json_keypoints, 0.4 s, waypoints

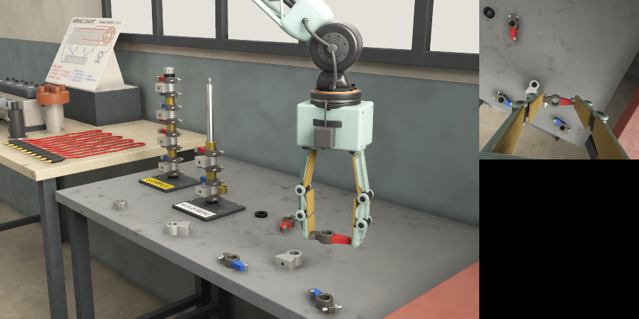R 532 -857 816, 1 -1 -100, 32 -95 1, 82. Camera -299 -1497 1227, 66 71 -26, 73 -68 -1
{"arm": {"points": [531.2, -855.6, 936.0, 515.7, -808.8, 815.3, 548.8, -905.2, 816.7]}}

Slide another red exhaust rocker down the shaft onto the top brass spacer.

{"arm": {"points": [542.6, -800.7, 1021.6, 508.5, -769.5, 901.6, 576.4, -832.2, 901.6]}}
